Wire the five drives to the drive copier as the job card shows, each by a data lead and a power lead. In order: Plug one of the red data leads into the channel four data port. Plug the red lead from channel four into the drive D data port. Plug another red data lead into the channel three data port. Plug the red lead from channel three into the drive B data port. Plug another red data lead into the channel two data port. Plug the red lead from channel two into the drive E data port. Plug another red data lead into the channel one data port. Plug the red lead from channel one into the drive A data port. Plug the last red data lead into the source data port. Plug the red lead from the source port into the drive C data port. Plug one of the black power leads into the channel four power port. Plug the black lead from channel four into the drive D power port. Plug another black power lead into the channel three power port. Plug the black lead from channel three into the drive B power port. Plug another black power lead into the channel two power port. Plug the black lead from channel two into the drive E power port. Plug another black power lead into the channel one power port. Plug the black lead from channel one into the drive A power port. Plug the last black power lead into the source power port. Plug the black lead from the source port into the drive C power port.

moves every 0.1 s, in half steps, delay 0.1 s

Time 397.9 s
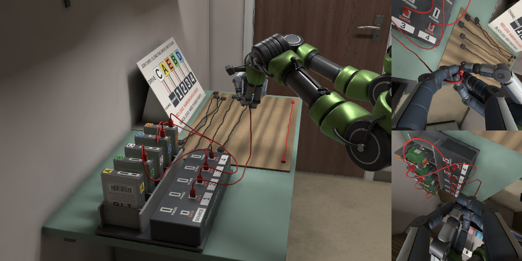C526 R537617541457565438585552495005t500488645i512508646m488512646e632601510 L538616536487591538493461592008t500515645i512495647m488484646e589596427

Lt500491497m500506498
Rt500502501 Lt500493498i500505498m500504499
Rt500503501i500500501m500496499
Li500506498m500504499
Rt500505500
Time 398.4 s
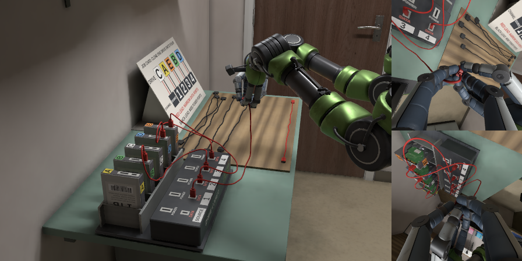C526 R537617541457565438585552496005t500488647i512508647m488512647e632601510 L538616536487592538493461592006t500513645i512495647m488485646e589596427

Rt500506498 Lm500505498
Rt500507497i500500499m500495498
Rt500504498m500497499
R504498499t500501500i500500499m500499500
R506498503t500498501i500501501m500501500
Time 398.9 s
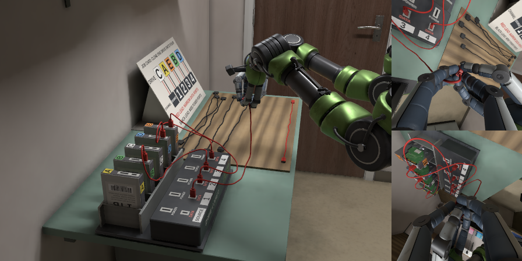C526 R537617541457565438585552495005t500489647i512508646m488513647e632601510 L538616536487592538493461592006t500513645i512495647m488485646e589596427

R509498511t500497500i500503501m500502500
R512500520t500496500i500504501m500504500
R513502527t500496500i500505500m500505500
R513502530t500490499i500512500m500511500 Lt500493497i500507497m500502500
R513502530t500484498i500519499m500518499
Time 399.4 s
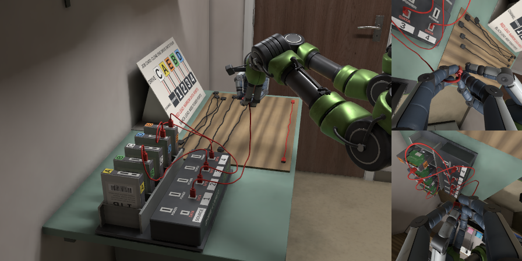C526 R539617545457565438585552495018t500482647i512515647m488519647e631601511 L538616536487591538493461592003t500512645i512495647m488490645e589596427

R513502530t500478498i500524499m500523499
R513502530t500480499i500522499m500521499 Li500508497m500501500
R512502528m500511500
R510502518i500507500m500504500 Lt500493497i500509496
Lm500501500
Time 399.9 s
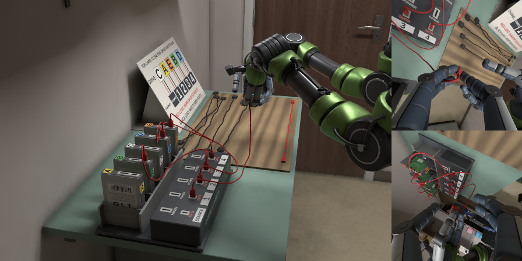C526 R541618551457565438585552495067t500457645i512541646m488543647e629600514 L538616536487591538493461592002t500511645i512494648m488490645e589596427

hold
hold
Li500510496
Lt500493497m500501499
R500494494506498500500t500509500i500491500m500492500 L486496486494498503500t500484492i500517491m500508496
R500486489511494500500t500512500i500488500m500488500 L456490465486496506500t500472483i500527484m500518490
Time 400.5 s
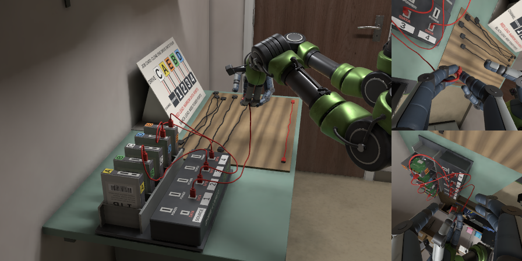C526 R541618551457565438585552496068t500457645i512542646m488543647e629600515 L538616536487592538493461592000t500510644i512494648m488492644e589596427

R501480482517490500500t500512500i500488500m500488500 L426482442477492509500t500466476i500534478m500523487
R500476477521488501500t500512500i500488500m500488500 L404478424472490509500m500517490
R500472475523486503500t500505499i500496499m500496499 L397476414470488510500i500536477m500513492
R500472475524484501500t500518494i500486496m500486496 L394474411470486510500
R501472473524484501500t500503500i500498500m500498500 L396474410470486510500
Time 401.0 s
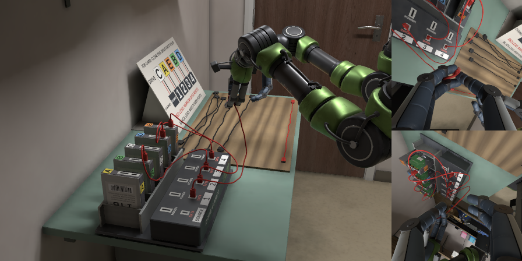C526 R541615549461572443585552507037t500473645i512527646m488528647e629600514 L524613526480595524490473596000t500506642i512493648m488503639e584594429

R502472475524486501500t500515495i500488497m500488497 L396472410470484507500
R502472475523486503500t500494503i500503502m500502502 L397472408470484507500
R502472475523486503500 L397470405472482509500
R502472475523486503500 L400472402472484509500
R502472475523486503500 L401472401475484509500
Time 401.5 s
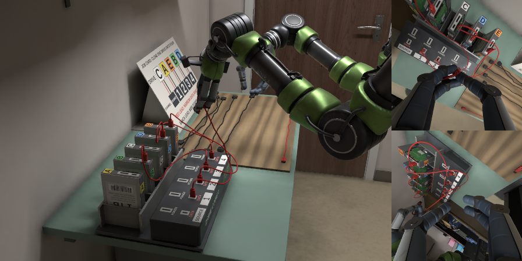C526 R541610544465580452583550524026t500479645i512521646m488522646e629601513 L502608507473596502480492598000t500506642i512493648m488503639e575590431

R502470475523486503500 L402472402476484507500
R501470473524488504500 L404472401476482507500
R501470473524488504500 L404474401479482505500
R502468472524486504500 L404478398480480503500
R504466470526486505500 L407486398486478495500
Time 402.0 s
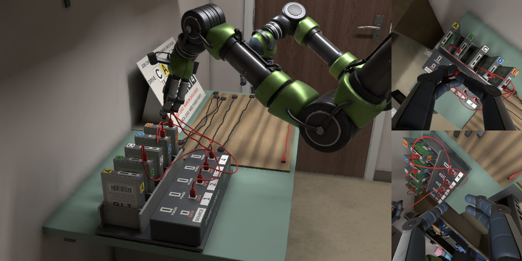C526 R541604539468588464579546541031t500475646i512524647m488524647e629601512 L480603485470593481468508594000t500506642i512493648m488503639e563585431

R505462466530484507500 L415500401493472482500
R507464467527486507500 L435530417500472475500
R504470473523488505500 L460572444504480479500
R504478482516492504500 L484602471
R504484487511494503500 L498610487501496496500
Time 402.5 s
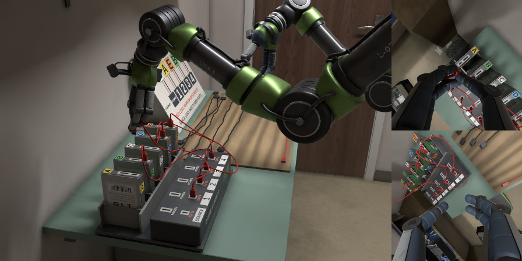C526 R541598534467591476573540555031t500475646i512524647m488524647e629601511 L466606469484595474455516588000t500506642i512493648m488503639e554580429

R506488491 L504598496
R504490493506498503500 L504578499
R503494494504498501500 L503556500
L501532499
hold
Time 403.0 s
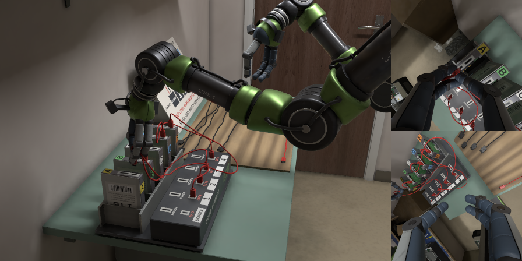C526 R542596533466592481571538559031t500475646i512524647m488524647e629601511 L465625468486596474454517587000t500505641i512493648m488503639e556583426

hold
hold
hold
hold
R501498499
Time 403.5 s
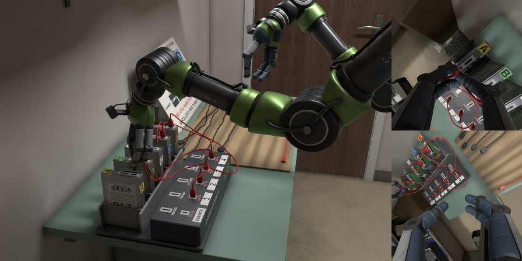C526 R542595533467592481571538560031t500475646i512524647m488524647e629601511 L465627468486596474454517587000t500505641i512493648m488503639e557583426

L501500499499498501500
L501504501496496501500
L500508503494494503500
L499510504493494504500
L500510503494494503500
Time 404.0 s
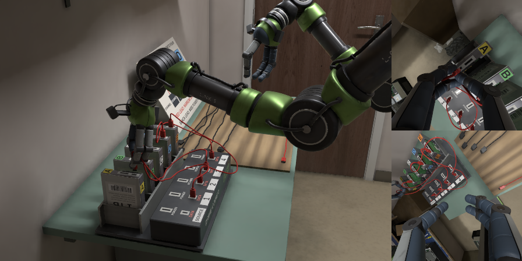C526 R542595533467592481571538560031t500475646i512524647m488524647e629601511 L465628468486595472452518586000t500505641i512493648m488503639e557583427

L501510501
L503508500
L501508499
hold
L503504497
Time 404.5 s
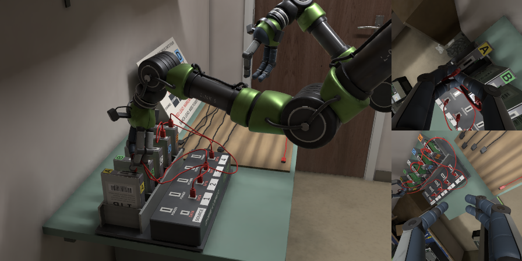C526 R542595533467592481571538560031t500475646i512524647m488524647e629601511 L465630469486594469450520584000t500505641i512492648m488503639e557582428

hold
hold
hold
hold
L501502499
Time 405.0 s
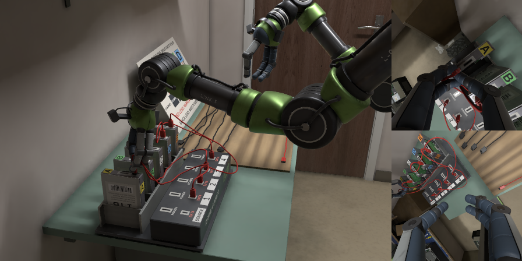C526 R542595533467592481571538560031t500475646i512524647m488524647e629601511 L465630469485594469450520584000t500505641i512492648m488503639e557582428

L501506499
L501510499
L501512499
L503514497
L503518497
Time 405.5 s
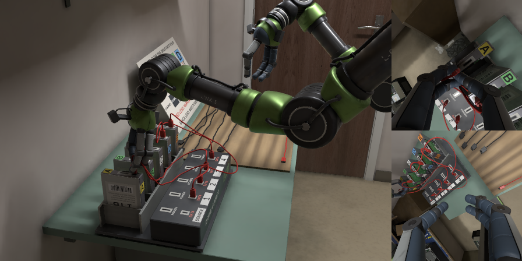C526 R542595533466592481570538560031t500475646i512524647m488524647e629601511 L465631469485594469449519584000t500504641i512492648m488503639e557582428

L503520497
L504524496
L504524496
L504522496
L504518496
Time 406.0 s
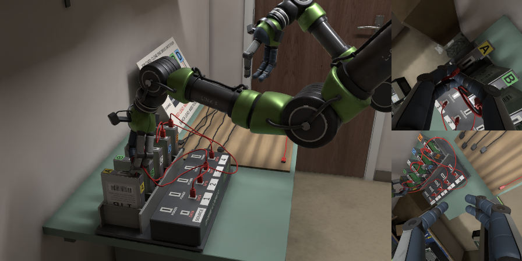C526 R542595533466592481570538560031t500475646i512524647m488524647e629601511 L465632469485594469449519584000t500504640i512491648m488503639e557582428

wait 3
Lt500473481
R499500499
hold
hold
L506510494
L506504494
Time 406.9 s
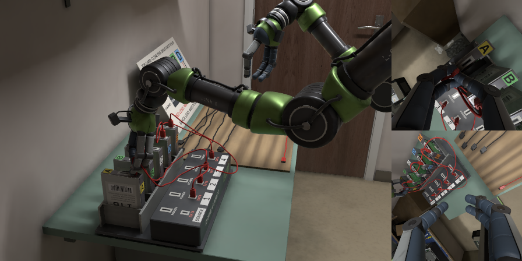C526 R542595533466592481570538560031t500475646i512524647m488524647e628601511 L465632469484594469449519584000t500503640i512491648m488503639e557582428

L506498494
L504494496
L504492496
hold
hold
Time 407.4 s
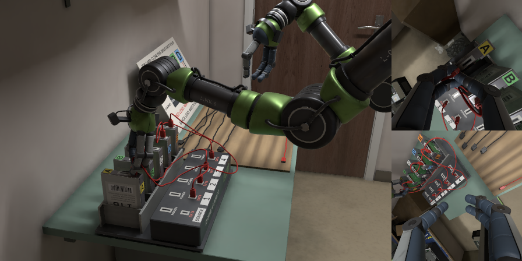C526 R541596533467592481571538560031t500475646i512524647m488524647e628601511 L465632469486594469450520584000t500504641i512491649m488503639e557583428

hold
hold
hold
R506498497
hold
hold
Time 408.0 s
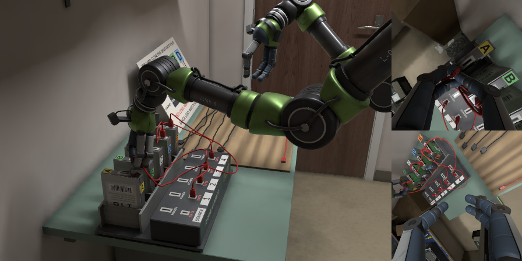C526 R541596533467592481571538560031t500475646i512524647m488524647e629601511 L465632469486594470450519584000t500504641i512492649m488503639e557583428

R506498497
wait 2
R503498497
Lt500475483i500533480m500508495
L503498497t500495496i500511492m500491503
Lt500520504i500485498m500472507
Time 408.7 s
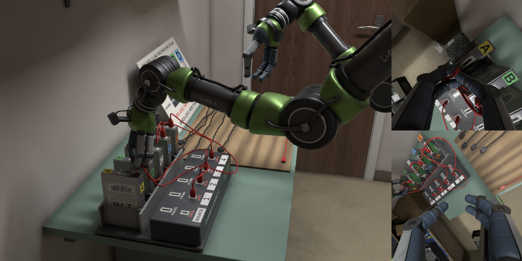C526 R542595533467592481571538560031t500475646i512524647m488524647e629601511 L465632469486594470450519584000t500505641i512491649m488502639e557583428

Lt500529504i500478498m500470507
Lt500532504i500474499m500467505
L501498499t500516501i500478498m500475501
L500492497t500504500i500484498m500482499
L500480497m500489499
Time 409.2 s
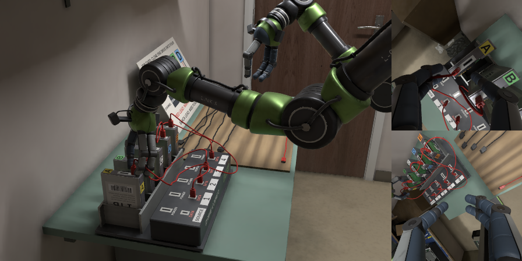C526 R542595533467592481571538560031t500475646i512524647m488524647e629601511 L465632469486594469450520584055t500536645i512464645m488463647e557582428

L501468496i500498501m500495500
L503462497i500506502m500502501
R501498493 L503446497i500508502m500507501
R497498483499500499500 L501418499m500509500
R493500473499500496500 L501390499i500504500m500507500
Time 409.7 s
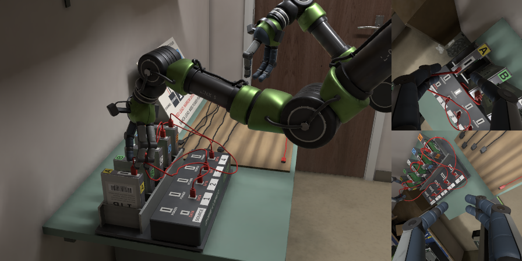C526 R542595532467592481571538560031t500475646i512524647m488524647e629601511 L465625469485594470450519584055t500535645i512464647m488461647e556582428

R491500463499498496500 L503370497499500501500
R485500449497498494500 L518374487499500504500
R479500427498498493500 L542396468499500510500
R475500408497498492500 L570434448504498510500m500501500
R472500400 L592474431510494507500
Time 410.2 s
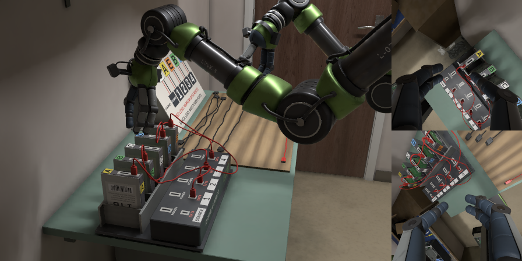C526 R538596523471593480571536560031t500475646i512524647m488524647e628601510 L468602467482593469449518584051t500535645i512467647m488466647e555581429

R473498399499500496500 L608504421516488498500
R475498403 L616522418520484494500
R476498407499500499500 L618530419520482491500
R476500413 L619532421520482488500
R478500417 L621532422520482488500
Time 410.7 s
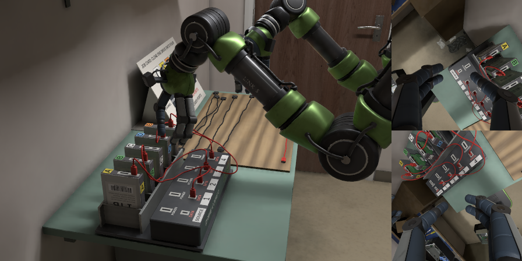C526 R533596503474594479573534560031t500475646i512524647m488524647e628601508 L489603451485597479442508581051t500535645i512467647m488467647e571593417

R479500418500500503500 L621532422517482488500
R482498418501502504500 L622532423517482488500
R485498418 L623528425514480488500
R483496420502502507500 L623526425511480489500
R485496421500500508500 L623524428508480489500
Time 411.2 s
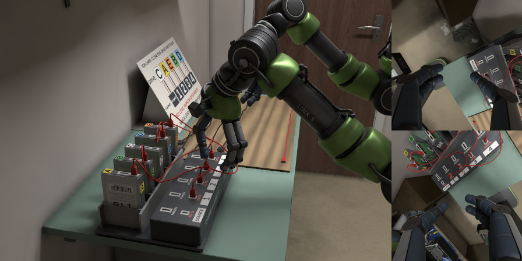C526 R528596487473594480573534560031t500475646i512524647m488524647e626601507 L514609436494599490432503574051t500535645i512467647m488467647e594600404

R485498427502500510500 L616520432507482490500
R486498434502500510500 L607514439506482491500
R491498449 L583508455504486493500
R497498469 L551504474
hold
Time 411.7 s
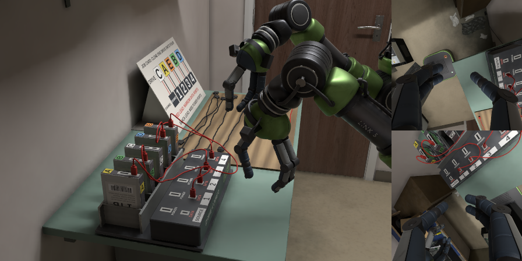C526 R525595473467593481571537560031t500475646i512524647m488524647e625600505 L535613424500600495424504565051t500535645i512467647m488467647e619600396

hold
L503500500
hold
hold
hold
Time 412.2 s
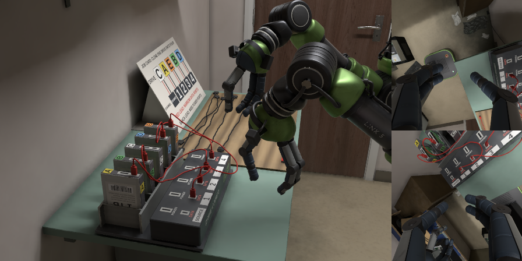C526 R525596472467592481571538560031t500475646i512524647m488524647e625600505 L536613423502600495424505565051t500535645i512467647m488467647e621600396

R504498501
R503498503 L504500501
hold
hold
R501500501
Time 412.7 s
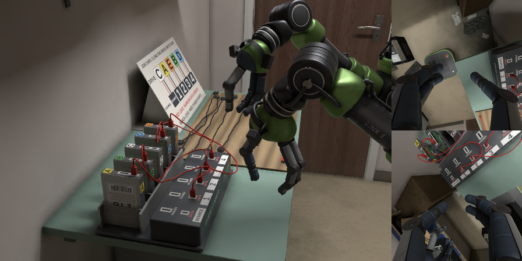C526 R525595472467592481571538560031t500475646i512524647m488524647e625600505 L536613423502600495424505565051t500535645i512467647m488467647e622599395

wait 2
B500498500
B500493500
B500485500
B500476500
B500468501
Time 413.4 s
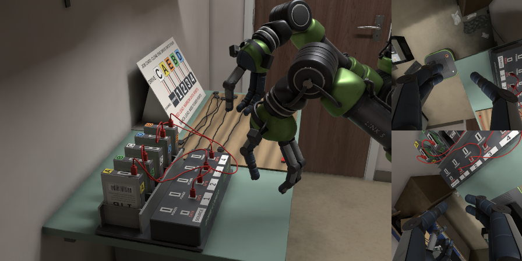C526 R525596474467593481571537560031t500475646i512524647m488524647e626600508 L537613425502600495424504565051t500535645i512467647m488467647e623599398

B500461501
B500454501
B500448500
R503498500 B500443501
B500438501
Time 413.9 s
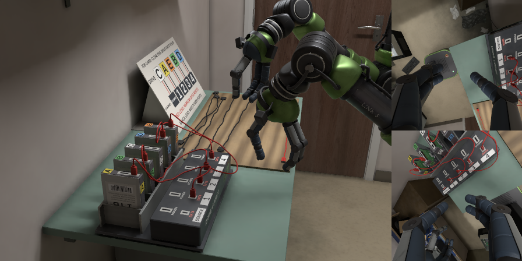C526 R532596499467592481571537560031t500475646i512524647m488524647e633600535 L544613449501600495424505564051t500535645i512467647m488467647e630599425

B501435501
B501432501
B500430501
B500429501
B500430501
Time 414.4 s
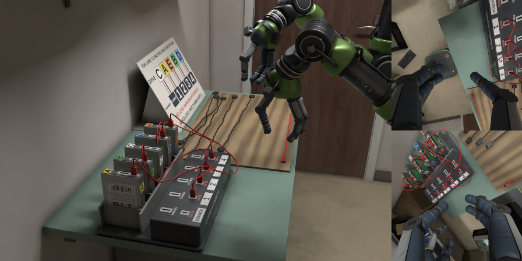C526 R540596530467592481570537560031t500475646i512524647m488524647e640600563 L552613480502600495423505564051t500535645i512467647m488467647e638599453

B500432501
B500434501
B500437501
B500441501
B500446500
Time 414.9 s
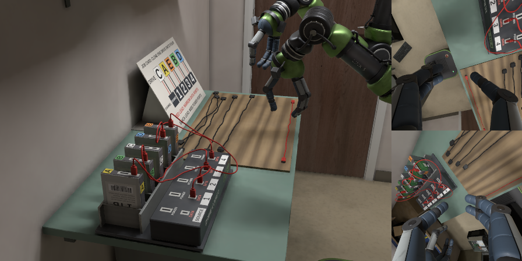C526 R550596568467592480570538561031t500475646i512524647m488524647e651600603 L563613518502600494423505564051t500535645i512467647m488467647e649599494

B500451500
B500458501
B501465501
B501473500
B500481500
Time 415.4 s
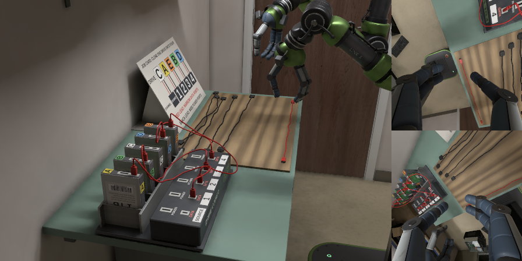C526 R556595589467592480570538561031t500475646i512524647m488524647e656600621 L568613539501600494423505564051t500535645i512467647m488467647e653599512

B500489500
hold
hold
hold
hold
